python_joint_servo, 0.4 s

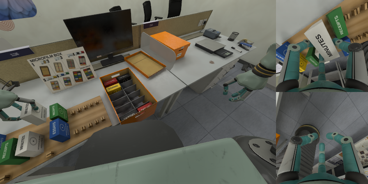R joints 56 100 -53 112 -119 112 -53, 291 -543 230, -2 1 -100, -86 -50 1, 28, tips 0 -22 147, 19 11 147, -19 11 147. L joints 79 81 -76 98 -129 114 -90, 404 519 188, 0 0 -100, 35 -94 0, 47, tips 0 39 147, 23 -15 145, -23 -15 145. Torso joints 346. Base. Head -10 52. Camera 97 -13 623, 60 -11 -79, -17 -98 0
right.servo_j([0.970, 1.753, -0.918, 1.947, -2.078, 1.954, -0.934])
right.gripper.move(0.028)
right.move_thumb(0.000, -0.022, 0.147)
right.move_index(0.019, 0.011, 0.147)
right.move_middle(-0.019, 0.011, 0.147)
left.servo_j([1.381, 1.412, -1.333, 1.713, -2.244, 1.982, -1.564])
left.gripper.move(0.047)
left.move_thumb(0.000, 0.039, 0.147)
left.move_index(0.023, -0.015, 0.145)
left.move_middle(-0.023, -0.015, 0.145)
torso.move(0.346)
base.move(0.000, 0.000, 0.000)
head.move(-0.174, 0.908)

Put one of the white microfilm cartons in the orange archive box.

right.servo_j([0.969, 1.751, -0.918, 1.946, -2.079, 1.954, -0.934])
right.move_middle(-0.020, 0.011, 0.147)
left.servo_j([1.564, 1.258, -1.327, 1.755, -2.347, 2.272, -1.736])
left.gripper.move(0.031)
left.move_thumb(0.000, 0.022, 0.142)
left.move_index(0.021, -0.003, 0.142)
left.move_middle(-0.021, -0.002, 0.142)
